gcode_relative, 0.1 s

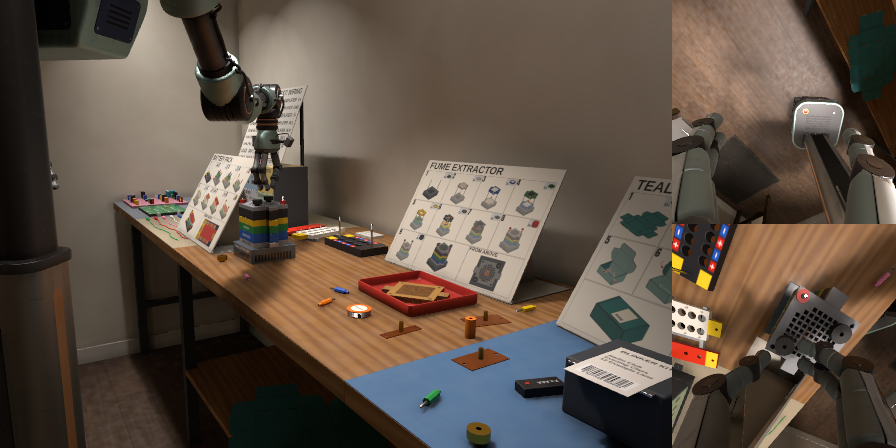R 617 -233 200, 0 0 -100, -95 31 0, 28, tips 0 -23 146, 12 23 147, -12 22 147. L 367 309 221, 0 0 -100, 0 -100 0, 126, tips 0 75 145, 12 -74 147, -12 -74 147. Base. Camera -797 -615 350, 97 13 -18, 14 -99 0

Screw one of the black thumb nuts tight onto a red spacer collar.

T1 G91 G1 X0.0 Y0.0 Z0.0 A0.0 B0.0 C0.0 S28.6
